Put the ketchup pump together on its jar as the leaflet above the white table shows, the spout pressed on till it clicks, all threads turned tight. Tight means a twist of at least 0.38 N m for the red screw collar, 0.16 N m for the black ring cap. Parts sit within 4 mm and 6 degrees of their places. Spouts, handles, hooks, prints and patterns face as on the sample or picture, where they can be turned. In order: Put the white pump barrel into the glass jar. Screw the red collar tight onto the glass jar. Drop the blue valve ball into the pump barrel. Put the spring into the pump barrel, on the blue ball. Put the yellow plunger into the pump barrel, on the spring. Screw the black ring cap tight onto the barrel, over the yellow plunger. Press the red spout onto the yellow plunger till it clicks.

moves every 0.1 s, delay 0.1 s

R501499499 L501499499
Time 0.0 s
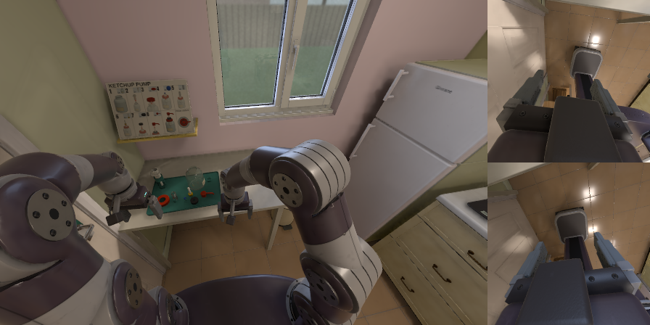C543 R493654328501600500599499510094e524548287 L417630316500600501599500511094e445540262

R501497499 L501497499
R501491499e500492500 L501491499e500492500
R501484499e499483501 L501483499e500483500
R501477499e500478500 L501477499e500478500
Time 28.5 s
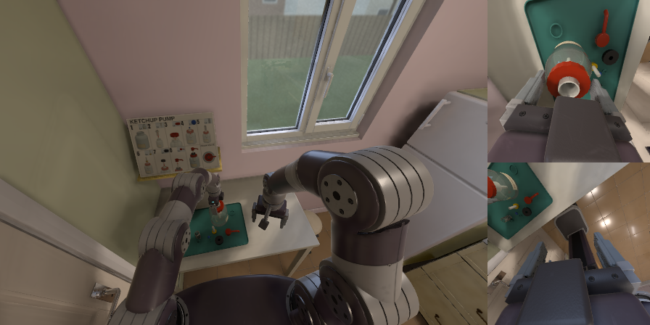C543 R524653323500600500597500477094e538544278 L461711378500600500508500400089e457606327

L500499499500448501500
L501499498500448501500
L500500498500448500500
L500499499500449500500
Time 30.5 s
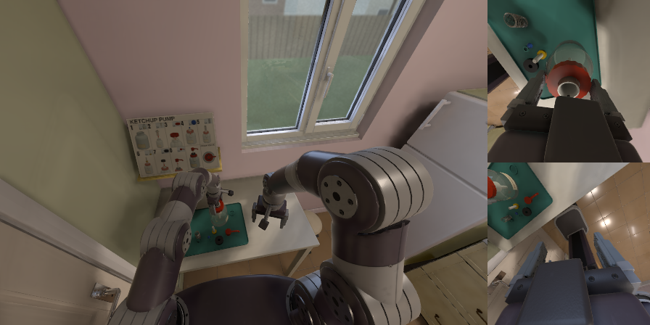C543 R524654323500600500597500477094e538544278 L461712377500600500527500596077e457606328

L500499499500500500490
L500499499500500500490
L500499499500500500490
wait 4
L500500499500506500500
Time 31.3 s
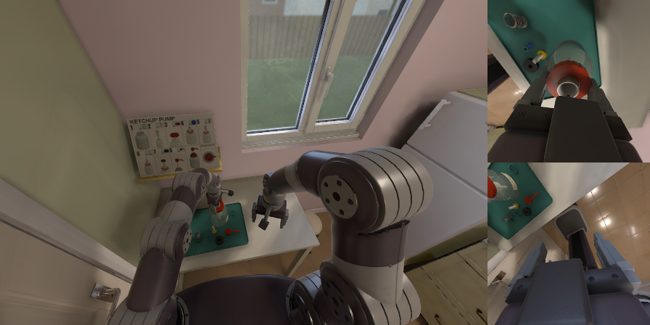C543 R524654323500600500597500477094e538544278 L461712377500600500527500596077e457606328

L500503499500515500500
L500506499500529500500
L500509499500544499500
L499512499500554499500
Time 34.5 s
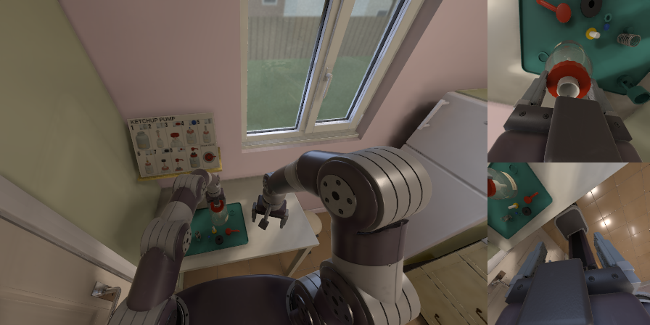C543 R524653323500600500597500477094e538544280 L461713380500600501403501474077e457609330

L499501501
hold
hold
hold
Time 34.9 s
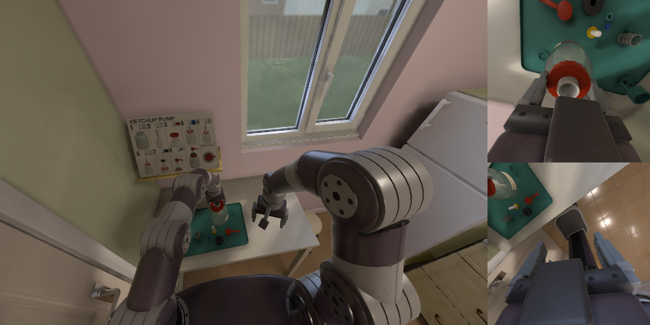C543 R524653323500600500597500477094e538544278 L461713379500600501405501470077e457608328

hold
L500501498500500500514
hold
hold
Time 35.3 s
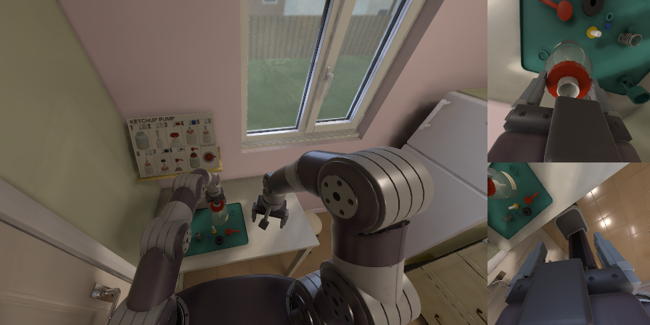C543 R524653323500600500597500477094e538544278 L461713379500600501405501470091e457608328

hold
L500496498
L500488498
L498478495
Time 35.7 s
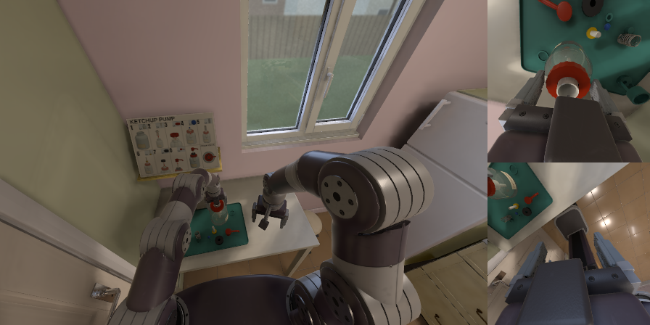C543 R524654323500600500597500477094e538544278 L461711379500600501405501470091e457606328

L495469488499497500500
L490470478499494500500
L485482466500491500500
L482499458499490500460
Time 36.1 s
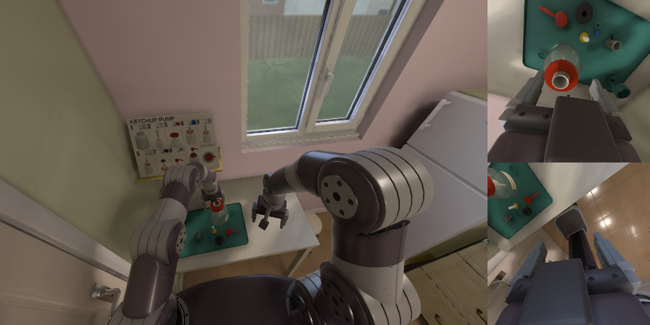C543 R524654323500600500597500477094e538544278 L457701370500600501407501462091e455591323

L481515457499490500460
L483528462499490500460
L486538469499489500464
L491544477499489500500
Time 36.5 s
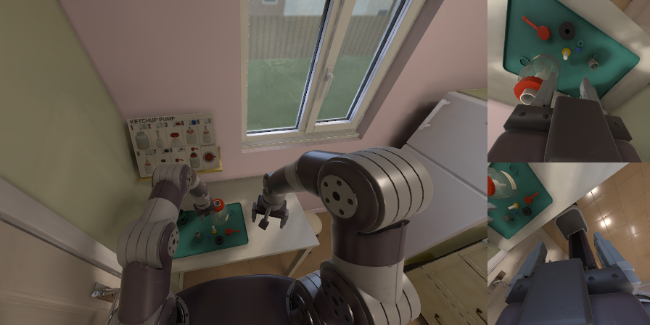C543 R524654323500600500597500477094e538544279 L450712355501600500414501448025e450593323

L494548484500489501500
L496547490500490501500
L498542493500492500500
L499533496501493500500
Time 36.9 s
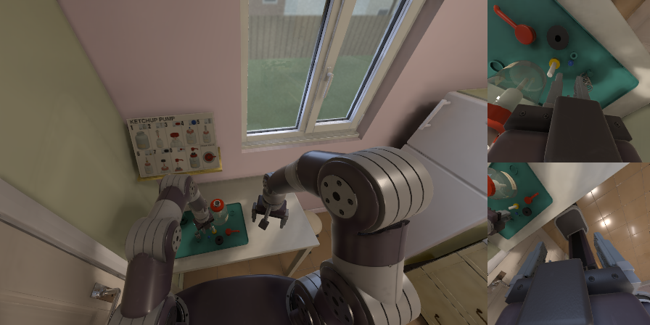C543 R524654323500600500597500477094e538544278 L448731350500600499423500436025e449609326

L499522498501495500500
L500511500
L500505500500499500500
L501502500
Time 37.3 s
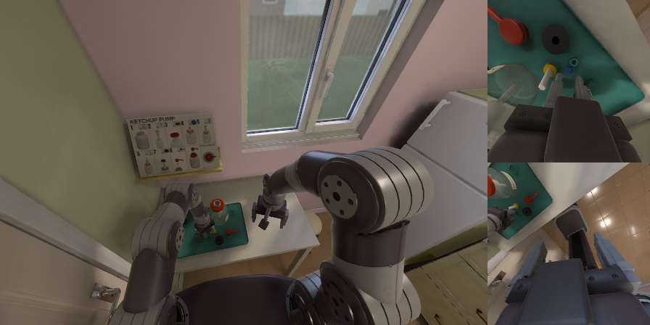C543 R524654323500600500597500477094e538544278 L448738350501600499426500433025e449615326

L500501499
L500500499
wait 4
L501499499
hold
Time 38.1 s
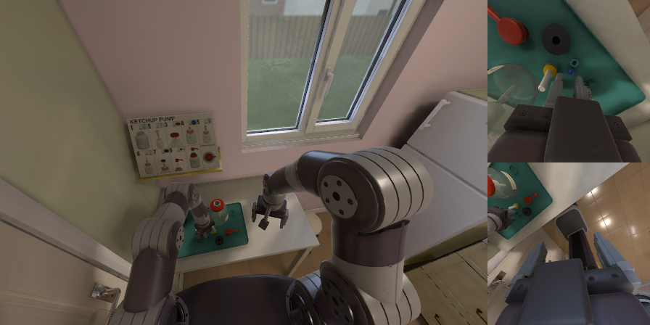C543 R524654323500600500597500477094e538544278 L448739350500600499426500433025e449616326

hold
L499507499
L497514499501500501500
L497516499
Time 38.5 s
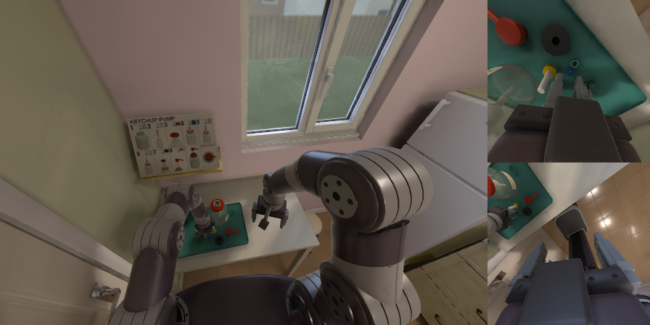C543 R524654323500600500597500477094e538544278 L448741350500600499426500433025e449617327

L499513499
L500508499
L501504498500500500475
hold
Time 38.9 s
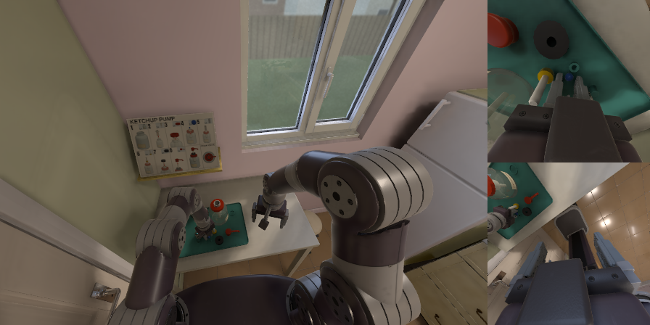C543 R524654323500600500597500477094e538544278 L447746350500600500426500433015e449623326

L500500499
hold
L500499499
L500492499
L500483500500499500500
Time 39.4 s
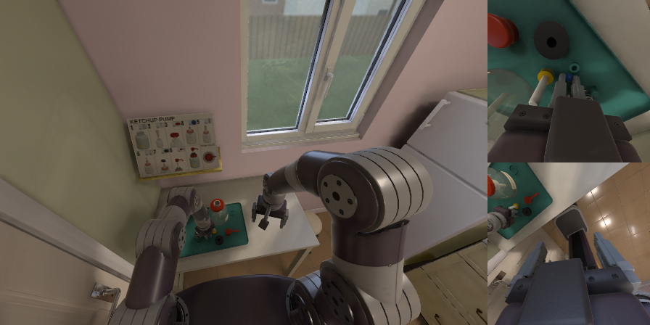C543 R524654323500600500597500477094e538544278 L447745350500600500426500433014e449622326

L501469502500495500500
L502458504500490500500
L504452509500483500500
L506452513499476500500
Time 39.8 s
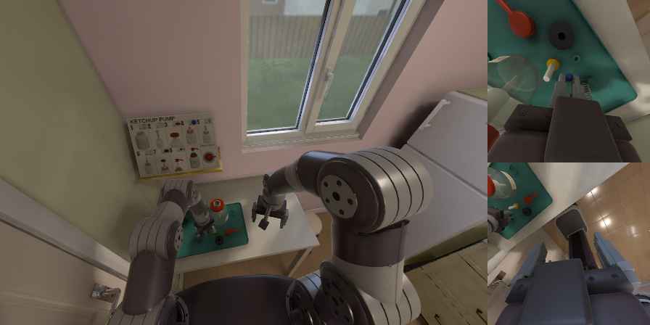C543 R524654323500600500597500477094e538544278 L448729352500600501437500423014e449607326

L508452518499472500500
L509454522499472500500
L511458526500473500500
L513461530500473500500
